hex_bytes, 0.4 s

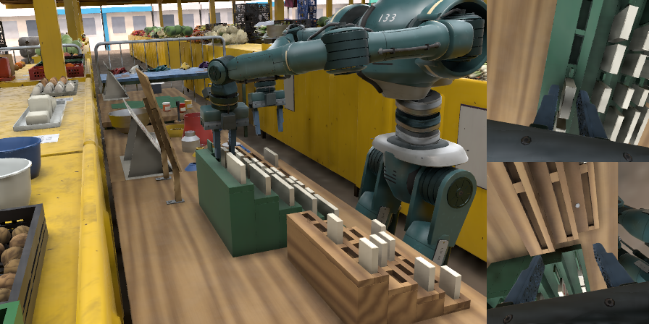R 69 334 1479, 6 98 -17, 95 0 30, 66. L -61 310 1135, -6 99 16, 95 1 30, 25. Base. Camera 516, -1 29 96, 100 5 0

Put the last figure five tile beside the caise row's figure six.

80080080080080080065B7CC842518800800800C5D800800800
